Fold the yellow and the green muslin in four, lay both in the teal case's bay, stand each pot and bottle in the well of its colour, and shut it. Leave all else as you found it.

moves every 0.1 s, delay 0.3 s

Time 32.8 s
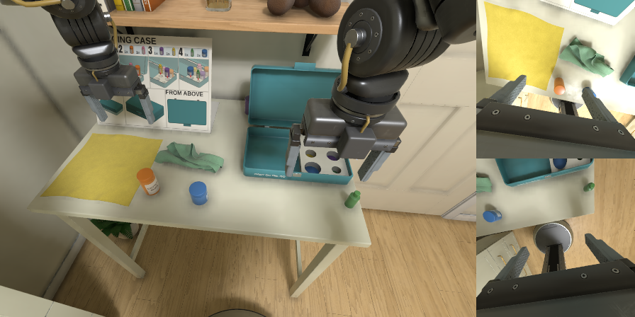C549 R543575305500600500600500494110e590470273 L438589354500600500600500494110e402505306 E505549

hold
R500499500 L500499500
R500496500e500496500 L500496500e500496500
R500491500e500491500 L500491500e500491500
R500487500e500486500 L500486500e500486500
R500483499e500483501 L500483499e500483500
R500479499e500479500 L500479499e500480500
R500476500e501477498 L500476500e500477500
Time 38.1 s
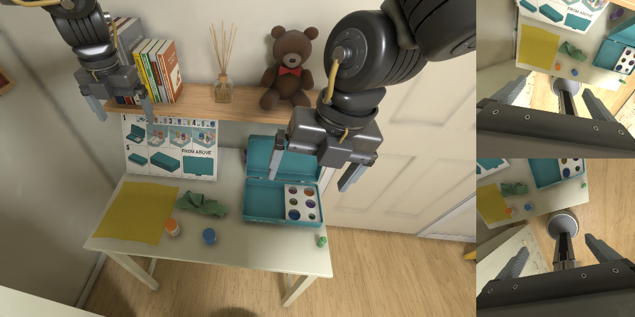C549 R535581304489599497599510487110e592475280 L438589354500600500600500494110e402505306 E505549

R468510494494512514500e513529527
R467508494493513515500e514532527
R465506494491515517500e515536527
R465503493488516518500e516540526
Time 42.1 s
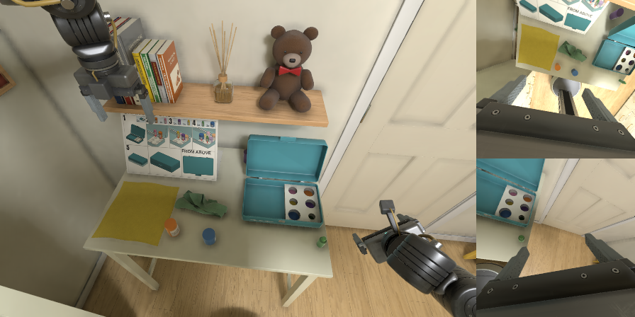C549 R601644312527574561584451522110e647614232 L438589354500600500600500494110e402505306 E505549

R513505484497510500500
R510503488498507500500
R507502492499504500500
R503501496499502500500
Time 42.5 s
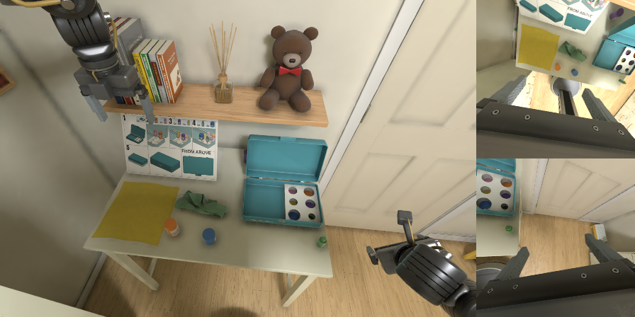C548 R610648303538578550588453507110e648612225 L438589354500600500600500494110e402505306 E505549

hold
R500500500
hold
hold
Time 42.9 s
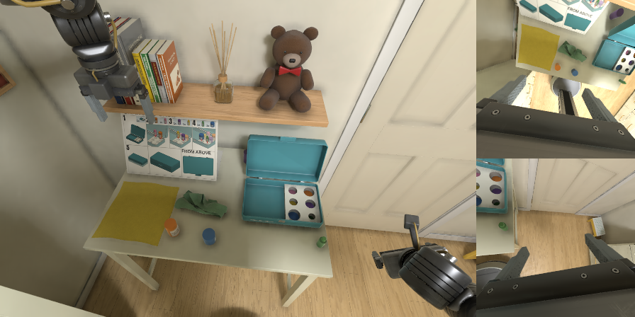C549 R612649301539579547588454504110e649611224 L438589354500600500600500494110e402505306 E505549

hold
L502501501500501500500
L506505502501504500500
L511510503501507499500
L516514503501510498500
L521518505502513498500e505514511
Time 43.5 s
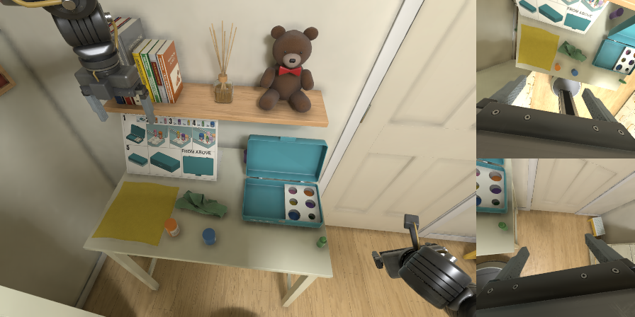C548 R612649301540579547588453504110e649611224 L439589355500600500600500493110e402505306 E505549

L527522505503516497500e506519514
L532526504503519496500e508522516
L538529503504522495500e509525517
L545532501505523494500e511529518
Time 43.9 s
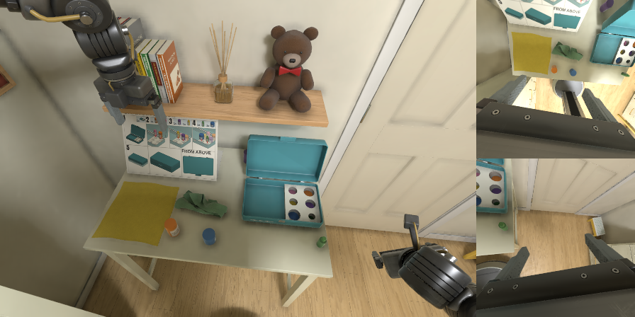C548 R612649301540579547588453504110e649611224 L446596357503600503597498477110e404509310 E505549

L552534498506525492500e512533518
L557535494507526490500e512538517
L562535490508526489500e514543517
L567533486508526487500e515547516
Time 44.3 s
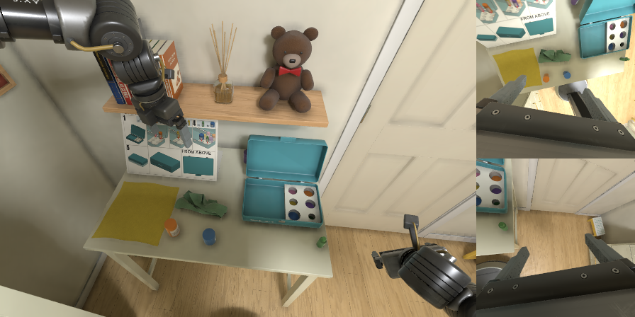C549 R612649301540579547588453504110e649611224 L467610358513599507582493443110e409523319 E505549

L571530481509526485500e513550513
L573526477511524483500e513554510
Re499502499 L574521473512522481500e514558506
L573513471512519480500e514560502
